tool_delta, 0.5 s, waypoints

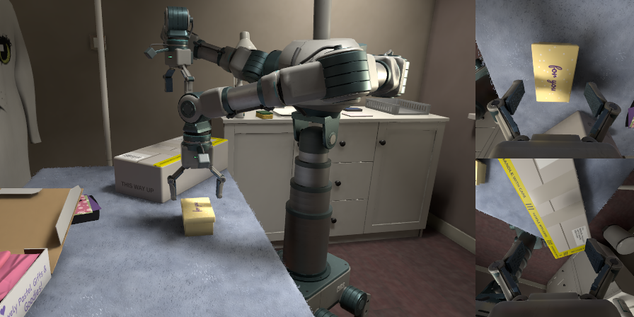R -182 119 1125, 0 100 0, -68 0 73, 96. L -89 332 800, -1 100 -1, -98 -1 -21, 96. Camera 404, 1 28 96, 100 -3 0

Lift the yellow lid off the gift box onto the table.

R500500500500500500500 L500499525500500501500
